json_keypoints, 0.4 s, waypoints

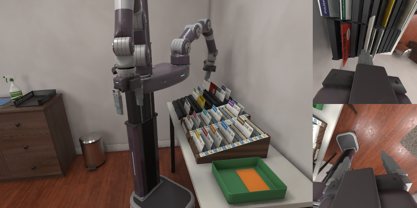R 213 -404 395, 0 0 -100, 0 -100 0, 94. L 36 633 246, -13 -12 -98, -71 -68 17, 2. Base. Camera 741 -854 671, -61 70 -37, 77 64 -5
{"right": {"points": [213.0, -403.4, 514.6, 213.4, -346.9, 394.4, 213.4, -460.9, 394.9]}, "left": {"points": [51.4, 647.2, 363.8, 28.3, 625.8, 247.5, 43.9, 640.7, 243.7]}, "base": [0.0, 0.0, 0.000]}

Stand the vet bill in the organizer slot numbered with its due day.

{"right": {"points": [213.5, -403.6, 514.5, 213.9, -347.1, 394.3, 213.9, -461.1, 394.7]}, "left": {"points": [141.6, 524.1, 373.2, 119.4, 502.2, 256.9, 133.6, 515.8, 253.4]}, "base": [0.0, 0.1, 0.000]}
